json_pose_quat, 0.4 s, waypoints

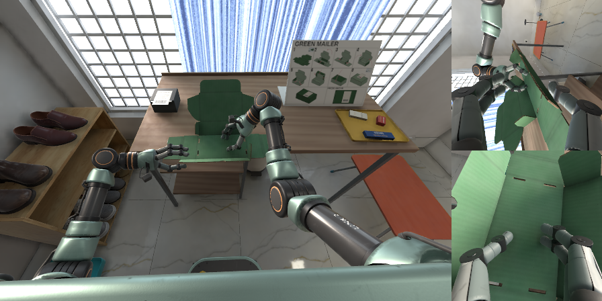R 589 -26 803, -5 58 -81, 97 22 10, 45, tips 0 -32 145, 12 30 147, -12 30 147. L 480 141 840, 17 -95 -25, -2 25 -97, 72, tips 0 45 145, 12 -44 146, -12 -44 147. Base. Head -2 52. Camera 125 -1 1341, 62 -2 -79, -3 -100 0
{"right": {"position": [0.589, -0.026, 0.803], "rotation": [0.207, -0.583, -0.752, -0.227], "gripper": 0.045, "thumb": [0.000, -0.032, 0.145], "index": [0.012, 0.030, 0.147], "middle": [-0.012, 0.030, 0.147]}, "left": {"position": [0.480, 0.141, 0.840], "rotation": [0.060, -0.062, 0.787, -0.611], "gripper": 0.072, "thumb": [0.000, 0.045, 0.145], "index": [0.012, -0.044, 0.146], "middle": [-0.012, -0.044, 0.147]}, "base": [0.000, 0.000, 0.000], "head": [-0.035, 0.907]}

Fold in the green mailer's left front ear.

{"right": {"position": [0.589, -0.028, 0.793], "rotation": [0.210, -0.585, -0.751, -0.222], "gripper": 0.053, "thumb": [0.000, -0.035, 0.146], "middle": [-0.012, 0.041, 0.149]}, "left": {"position": [0.509, 0.130, 0.860], "rotation": [0.061, -0.061, 0.788, -0.610], "thumb": [0.000, 0.044, 0.146], "index": [0.012, -0.044, 0.147]}, "head": [-0.035, 0.909]}
